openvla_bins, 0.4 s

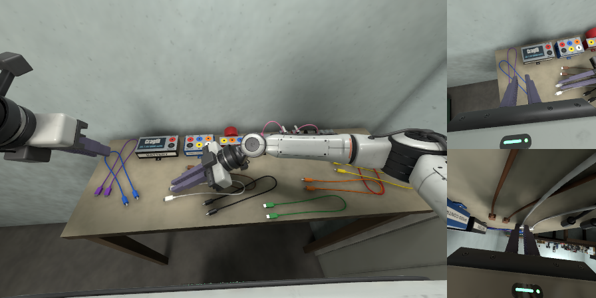R -140 110 487, -85 46 27, 21 75 -63, 12. L -304 5 395, -2 21 98, 100 -2 3, 21. Base. Head -2 50. Camera 1339, 0 -65 -76

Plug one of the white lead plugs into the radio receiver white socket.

128 108 104 128 128 128 0 128 128 128 128 128 128 41 128 128 128 128 128
